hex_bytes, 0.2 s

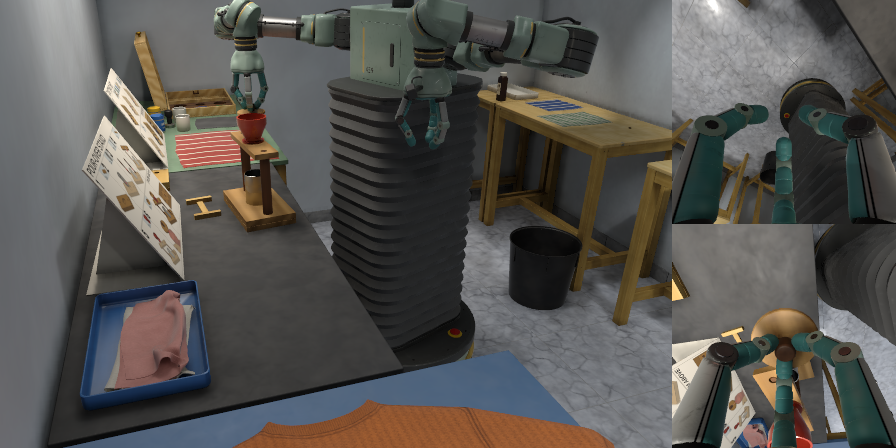R -243 361 1575, 0 100 0, 91 0 -41, 17, tips 0 -15 147, 15 9 147, -14 9 146. L 182 338 1145, 0 100 0, -100 0 -3, 36, tips 0 26 147, 23 -14 147, -22 -13 147. Base. Camera 607, 0 42 91, 100 1 0

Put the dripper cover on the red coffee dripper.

63E92466E80280580CFD4800800800800800800800800800800800800800800800BED800800800800800800800800800800800800
